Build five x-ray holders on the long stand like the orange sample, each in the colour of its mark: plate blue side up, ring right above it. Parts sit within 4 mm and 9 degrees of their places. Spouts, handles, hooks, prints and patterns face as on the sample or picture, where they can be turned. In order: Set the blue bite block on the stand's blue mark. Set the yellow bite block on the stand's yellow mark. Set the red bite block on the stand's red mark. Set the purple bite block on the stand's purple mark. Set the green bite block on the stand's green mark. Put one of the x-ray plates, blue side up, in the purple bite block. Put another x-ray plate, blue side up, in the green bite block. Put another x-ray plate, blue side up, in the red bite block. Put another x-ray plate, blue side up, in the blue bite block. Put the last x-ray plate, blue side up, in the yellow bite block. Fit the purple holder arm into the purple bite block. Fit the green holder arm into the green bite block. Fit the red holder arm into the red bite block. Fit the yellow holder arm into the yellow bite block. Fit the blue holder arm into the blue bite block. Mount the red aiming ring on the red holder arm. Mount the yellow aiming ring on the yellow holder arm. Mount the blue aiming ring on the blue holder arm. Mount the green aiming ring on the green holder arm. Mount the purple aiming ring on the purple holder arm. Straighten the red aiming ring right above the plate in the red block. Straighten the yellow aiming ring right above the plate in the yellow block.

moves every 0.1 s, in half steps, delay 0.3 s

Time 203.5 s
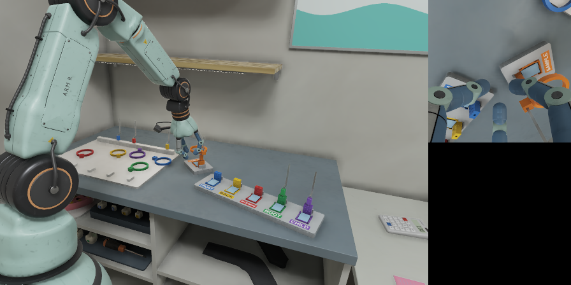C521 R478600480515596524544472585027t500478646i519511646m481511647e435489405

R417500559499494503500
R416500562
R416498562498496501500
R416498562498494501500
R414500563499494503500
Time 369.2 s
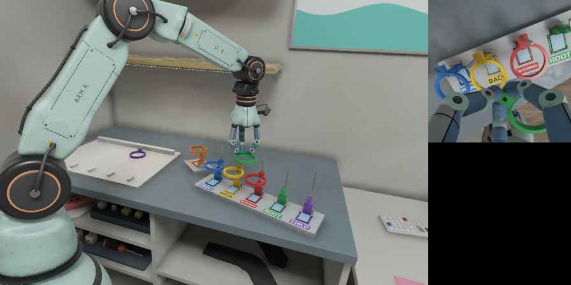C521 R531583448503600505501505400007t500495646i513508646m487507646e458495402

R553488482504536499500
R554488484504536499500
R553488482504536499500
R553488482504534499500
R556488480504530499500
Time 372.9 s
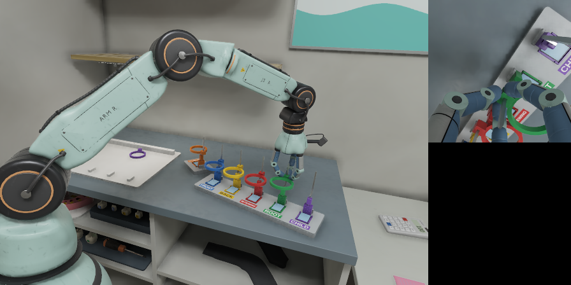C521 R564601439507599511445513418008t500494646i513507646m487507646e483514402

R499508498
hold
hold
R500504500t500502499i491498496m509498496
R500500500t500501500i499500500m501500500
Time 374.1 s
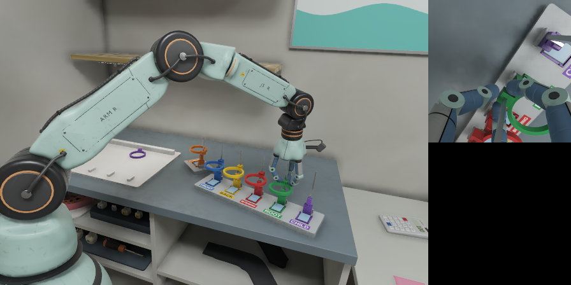C521 R564603439507599511445513418017t500488646i517509646m483509646e483514402

R500478500i497498501m503498501
R500454500i497498500m504498500
R500430500500496500500t500501499i499500500m502499499
R500412500497492499500t500505498i494497498m506496497
R497400499497488499500t500501500i499500500m501500500
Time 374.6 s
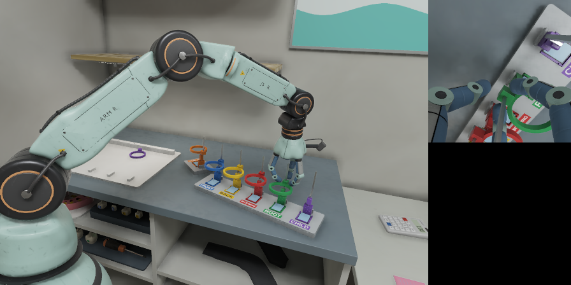C521 R564601439507599511445514418026t500480647i519511646m481511647e482514402

R487408502497486499500t500504499i495497498m505497498
R454436506497484499500t500507497i491495496m509495496
R421476514496482501500t500498501i501500501m499501501
R406504521496484501500
R405522526497484502500
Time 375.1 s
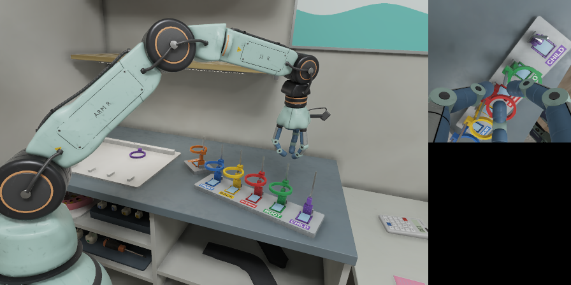C521 R562576440507599510454513412016t500484646i514508645m486508645e475506400

R406530532498484501500
R407530537498484501500
R408526538497484502500
R406528542497482502500
R409528543497482499500
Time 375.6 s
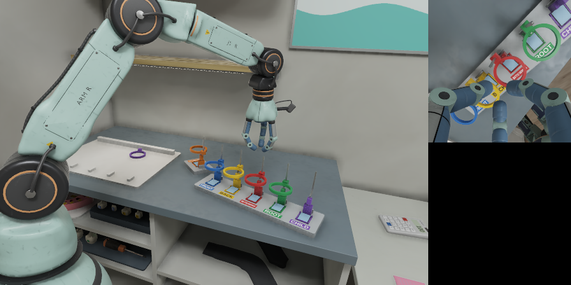C521 R538579445506599509467510406020t500482647i516509646m485509646e460496400

R409526543497484499500
R408526546498484501500
R411526546498484501500
R411524546498484501500
R410524549497484502500
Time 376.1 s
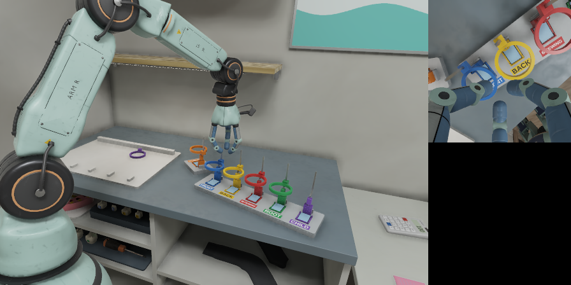C521 R510587458505600506484507402020t500482647i516509647m484509646e446490402

R413524549497484502500
R414522551499484503500
R412522552499482503500
R412520552498482501500
R414520556498484501500
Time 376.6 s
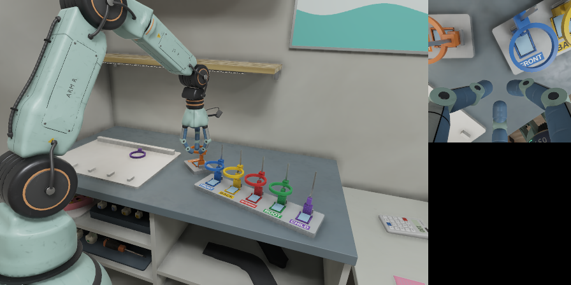C521 R488593470504600504497504400020t500482647i516509647m484509646e440490405

R416518557499484503500
R416518557499484503500
R417516556498484501500
R418516558498484501500
R418516561499484503500
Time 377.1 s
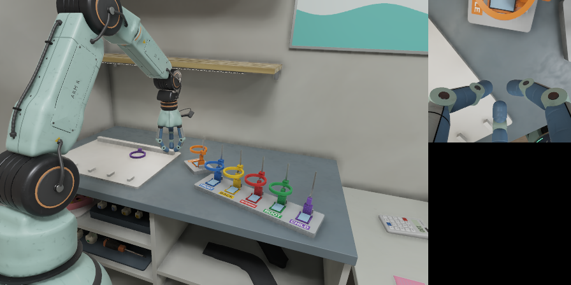C521 R461599486502600503515502401020t500482647i516509647m484509646e434494415

R420516564499484503500
R421514566499484503500
R425512568498484501500
R434512567498484501500
R445522562501488502500
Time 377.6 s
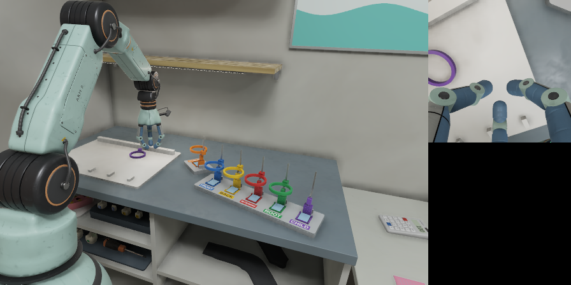C521 R438604503501600501531500405020t500482647i516509647m484509646e428502428

R459532551501492502500
R479534530
R492532513
R498520504
hold
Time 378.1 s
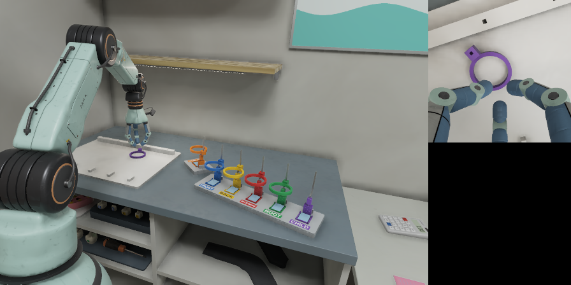C521 R422610519500600499541499409020t500482647i516509647m484509646e423514440

hold
R502500499
R502502499
R500514500
R500528500
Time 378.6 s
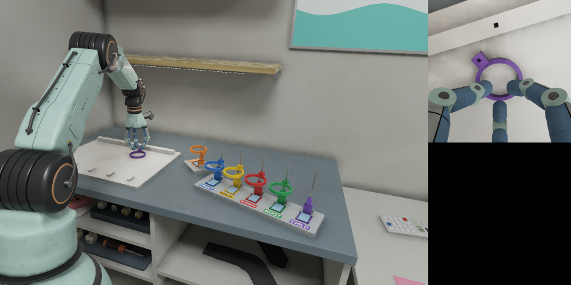C521 R422613520500600500541500409020t500482647i516509647m484509646e423515441

R500530500
R500526500
R500518500
R500508500
R498502497
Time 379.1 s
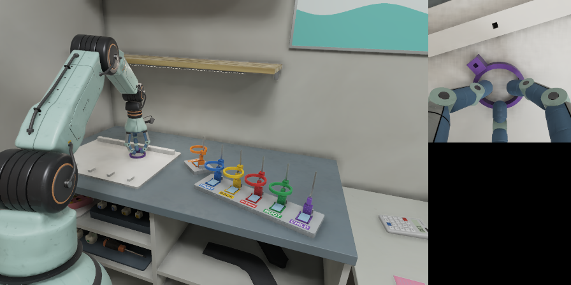C521 R422619520500600500541500409020t500482647i516509647m484509646e423518442

R497500492
R497500488
R495500484
R494500483
R495500484
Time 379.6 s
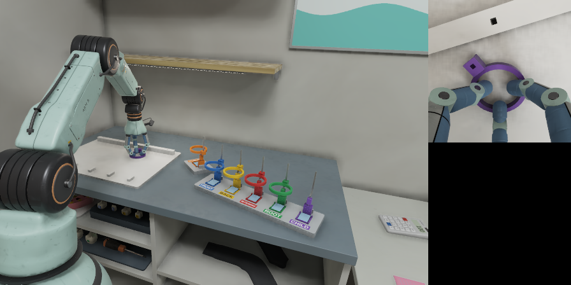C521 R421620518500600500541500409020t500482647i516509647m484509646e422517442

R495500489
R497500492
R499496496
R499486498m499500501
R500468500
